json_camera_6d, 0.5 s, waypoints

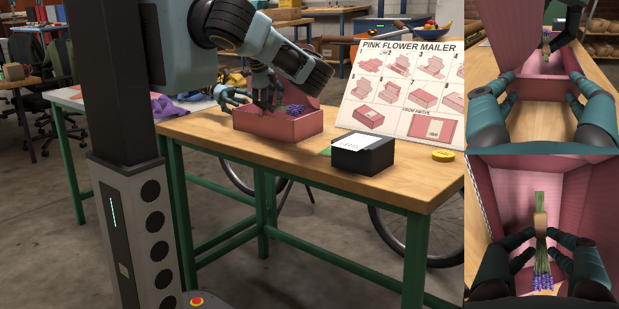R 128 -162 1488, 29 81 52, 66 -56 50, 14, tips 19 -16 129, 19 14 129, -19 17 130, -19 -18 130. L 43 -171 1591, 70 49 -51, -69 30 -66, 80, tips 20 49 131, 19 -47 131, -19 -48 132, -19 48 132. Base. Camera 1282, -7 -93 -35
{"right": {"position": [0.128, -0.162, 1.488], "rotation": [-0.694, -0.194, 0.693, 0.659, -0.560, 0.502], "gripper": 0.014, "thumb": [0.019, -0.016, 0.129], "index": [0.019, 0.014, 0.129], "middle": [-0.019, 0.017, 0.130], "ring": [-0.019, -0.018, 0.130]}, "left": {"position": [0.043, -0.171, 1.591], "rotation": [0.170, -0.818, -0.550, -0.691, 0.298, -0.658], "gripper": 0.080, "thumb": [0.020, 0.049, 0.131], "index": [0.019, -0.047, 0.131], "middle": [-0.019, -0.048, 0.132], "ring": [-0.019, 0.048, 0.132]}, "base": [0.000, 0.000, 0.000]}

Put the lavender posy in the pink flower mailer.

{"right": {"position": [0.149, -0.110, 1.531], "rotation": [-0.698, -0.204, 0.686, 0.656, -0.566, 0.499], "gripper": 0.000, "thumb": [0.019, -0.013, 0.129], "index": [0.019, 0.011, 0.128], "middle": [-0.019, 0.012, 0.128], "ring": [-0.019, -0.012, 0.128]}, "left": {"position": [0.043, -0.168, 1.592], "rotation": [0.177, -0.812, -0.556, -0.692, 0.299, -0.657], "gripper": 0.083, "thumb": [0.019, 0.049, 0.131], "index": [0.019, -0.049, 0.131], "middle": [-0.019, -0.048, 0.132], "ring": [-0.019, 0.048, 0.132]}, "base": [0.000, 0.000, 0.000]}
